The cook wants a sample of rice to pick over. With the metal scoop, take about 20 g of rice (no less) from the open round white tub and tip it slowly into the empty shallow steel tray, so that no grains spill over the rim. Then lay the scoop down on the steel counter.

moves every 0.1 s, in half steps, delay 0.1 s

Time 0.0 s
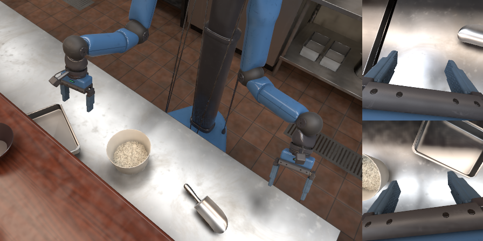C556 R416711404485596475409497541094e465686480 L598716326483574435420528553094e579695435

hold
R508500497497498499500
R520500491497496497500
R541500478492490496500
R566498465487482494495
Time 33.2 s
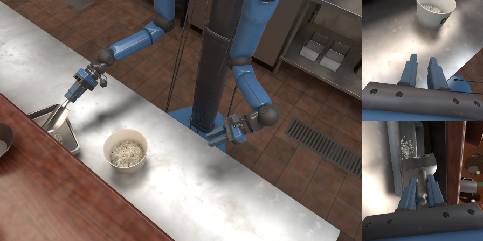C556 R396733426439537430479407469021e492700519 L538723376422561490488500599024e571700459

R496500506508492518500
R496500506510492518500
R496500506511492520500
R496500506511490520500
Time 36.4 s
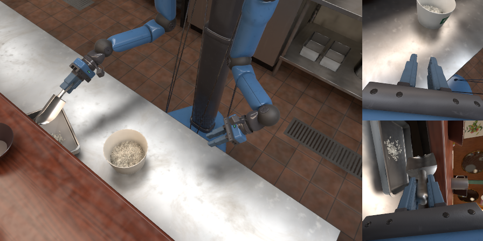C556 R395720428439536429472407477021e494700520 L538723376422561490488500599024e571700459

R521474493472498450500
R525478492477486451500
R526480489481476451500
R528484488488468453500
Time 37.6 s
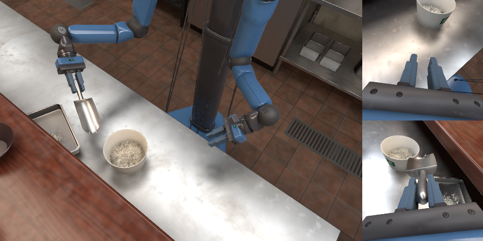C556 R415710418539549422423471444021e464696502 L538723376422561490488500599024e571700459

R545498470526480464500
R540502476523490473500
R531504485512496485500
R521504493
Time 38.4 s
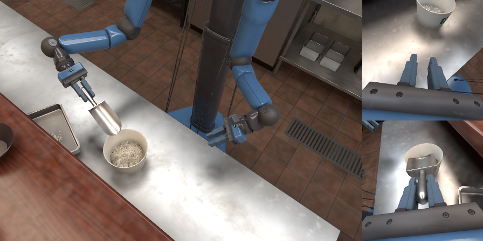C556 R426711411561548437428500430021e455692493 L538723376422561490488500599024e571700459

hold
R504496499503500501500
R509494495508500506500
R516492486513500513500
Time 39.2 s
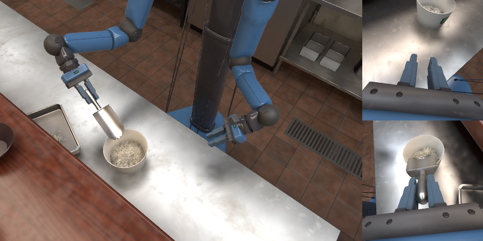C556 R431709406553566447428501430021e458691489 L538723376422561490488500599024e571700459

R529500473522500520500
R529504473520500521500
R530508471520498521500
R530512471520500521500
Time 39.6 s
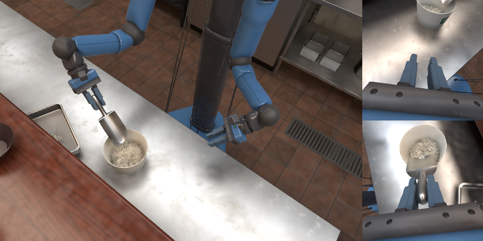C556 R438710400541582459428501431021e461690483 L538723376422561490488500599024e571700459

R530516471522500522500
R531522468522500520500
R532528470519500519500
R526530476
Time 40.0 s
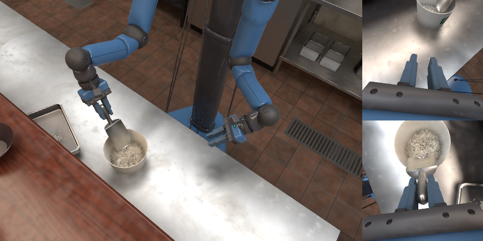C556 R444715393527593474428501431021e465688475 L538723376422561490488500599024e571700459

R516530486500500500500
R505526496488500489500
R497522503481500481500
R495522504478500478500
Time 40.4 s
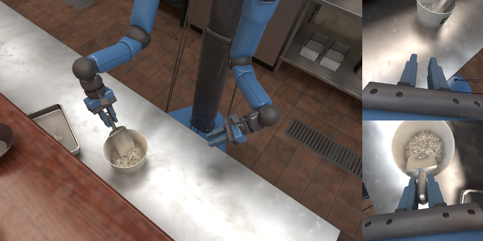C556 R447721390529591471428501431021e467688474 L538723376422561490488500599024e571700459

R499524503478500478500
R502528499478500480500
R504532499480500479500
R505532496480500477500
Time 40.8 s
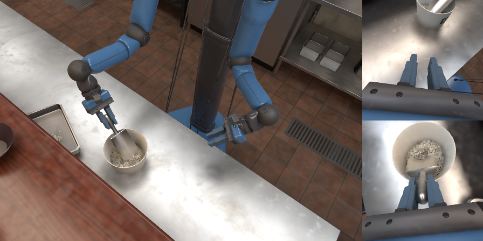C556 R447727391542580457428501430021e466691481 L538723376422561490488500599024e571700459

R506530494480500479500
R508520491482500483500
R509510490484500484500
R503500497481500481500
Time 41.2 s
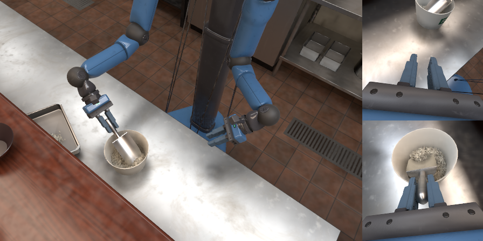C556 R448732390553566447428501430022e465692484 L538723376422561490488500599024e571700459

R496494506478500478500
R492492509478500478500
R491492510478500478500
R489492512478500478500
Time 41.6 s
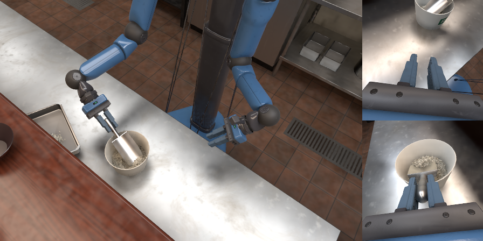C556 R447731390562547437428501430022e463692487 L538723376422561490488500599024e571700459

R489494512480498477500
R489498512480498477500
R489502512478500478500
R489500512478500480500
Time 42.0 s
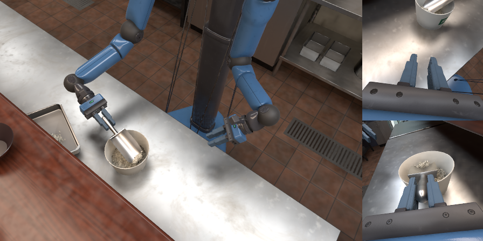C556 R445730393569525431429502430021e459691486 L538723376422561490488500599024e571700459

R487494513480498479500
R487492513483500481500
R489494512484500484500
R492494509488500489500
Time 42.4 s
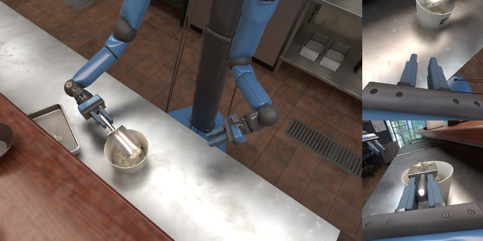C556 R442729396570504429429502430021e453687484 L538723376422561490488500599024e571700459

R496494506493500492500
hold
hold
hold
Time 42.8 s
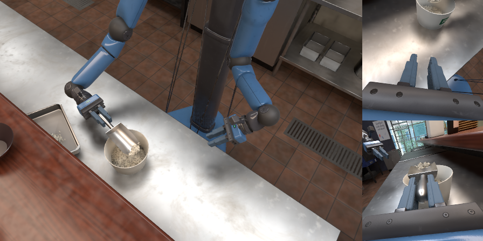C556 R441729397571497429429502429021e449685481 L538723376422561490488500599024e571700459

hold
R500500500497500499500
hold
R500500500
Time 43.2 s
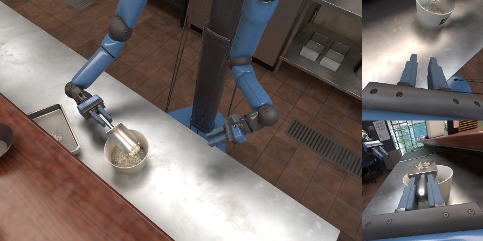C556 R441729397571496429429502429021e449684481 L538723376422561490488500599024e571700459

hold
hold
hold
R495498504
R488496508497502497500
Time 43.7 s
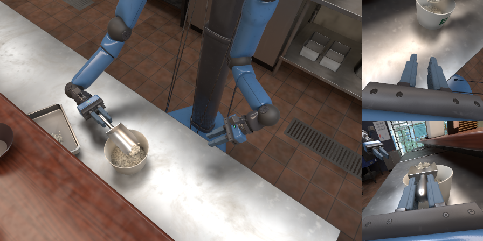C556 R441729397571496429429502429021e448684480 L538723376422561490488500599024e571700459

R478496516494506496500
R470496523494512494500
R460494531493518492500
R452490538492522494500
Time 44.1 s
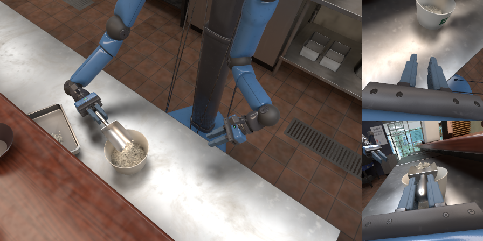C556 R435729400566491425425502434021e446684482 L538723376422561490488500599024e571700459

R448490539492524496500
R446490540495524498500
R445490538497524499500
R445490538499524498500
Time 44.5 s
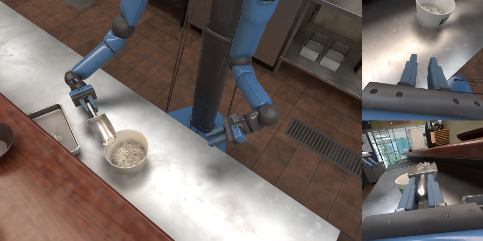C556 R423727409551487415414501449021e450689492 L538723376422561490488500599024e571700459

R445492538500524500500
R445494536501526502500
R443494536503526501500
R443496538503526501500
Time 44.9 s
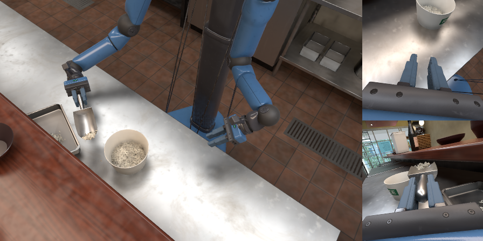C556 R411725417534488407406501466021e455693500 L538723376422561490488500599024e571700459

R443500538502526499500
R441504537502526499500
R440506535503528501500
R440510535503528501500
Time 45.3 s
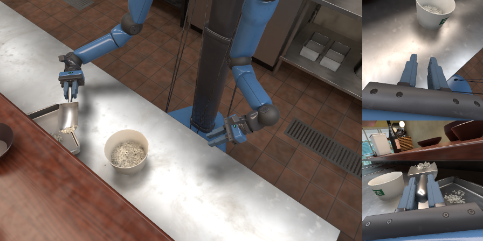C556 R398726426514491401401501485021e457695505 L538723376422561490488500599024e571700459

R444518534504528501500
R450524532504528501500
R462530524503524501500
R475532515502518499500
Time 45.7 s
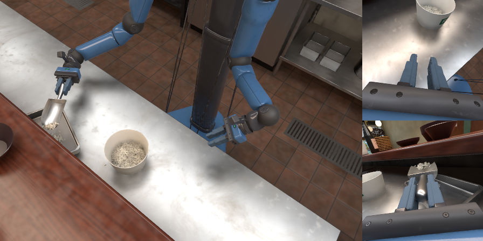C556 R386731433493494400400501507021e458695508 L538723376422561490488500599024e571700459

R486524509500510500500
R495516504500504500500
R498506501500502500500
hold
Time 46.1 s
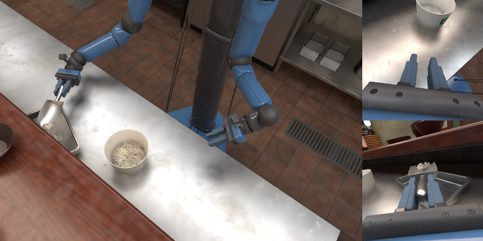C556 R383736434487495401401501513021e457695508 L538723376422561490488500599024e571700459

hold
hold
hold
hold
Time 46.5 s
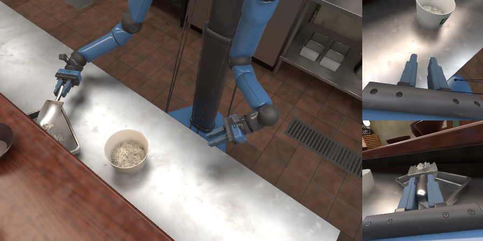C556 R383736434486495401401501514021e457695508 L538723376422561490488500599024e571700459

R500502500503500503500
R500502500508500506500
R500500500516500509500
R502494499523500513500
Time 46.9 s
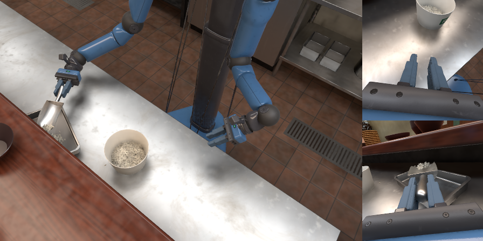C556 R383736434486500401401497514021e458695508 L538723376422561490488500599024e571700459

R502490499525498519500
R500490500525496523500
R499490498522496526500
R499492496520494527500
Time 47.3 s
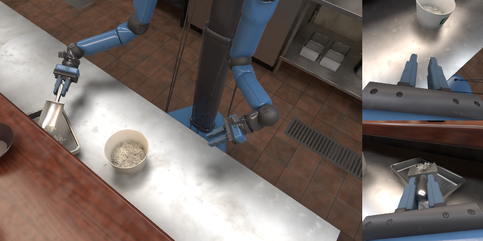C556 R383735434487517402402480510021e464697509 L538723376422561490488500599024e571700459

R499494496518492528500
R499494496515492526500
R499494498513492527500
R500494500512490530500
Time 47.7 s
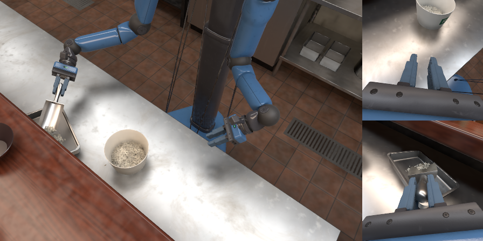C556 R383733433487528405409460500021e465697509 L538723376422561490488500599024e571700459

R500494500510490528500
R498492501509490526500
R496492501508490525500
R497494503508492525500
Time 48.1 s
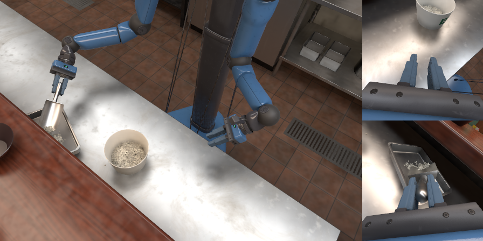C556 R383732433488533406419442489021e466698509 L538723376422561490488500599024e571700459

R498496505506492523500
R498498505505490521500
R496498506505490521500
R496498506505492521500
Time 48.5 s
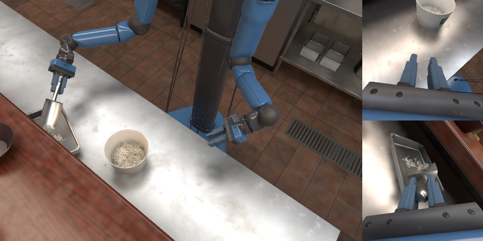C556 R382732434489536408432430481021e465697509 L538723376422561490488500599024e571700459

R496498506503492520500
R496500508501492521500
R496500508503492520500
R496500508503492520500
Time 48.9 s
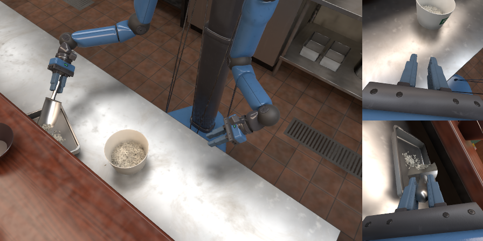C556 R381732436488537408445420475021e464697509 L538723376422561490488500599024e571700459

R496498508503492520500
R496500508503492520500
R496500508503492520500
R496500508500492519500
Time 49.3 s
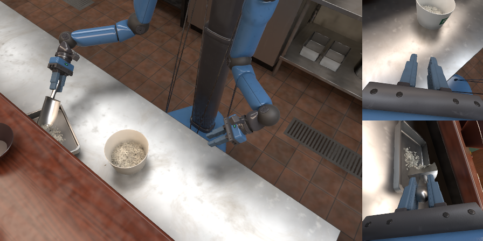C556 R380732437488538408460414470021e464697509 L538723376422561490488500599024e571700459

R494498508500492519500
R494500508503492520500
R496500506503492520500
R498500505502492518500
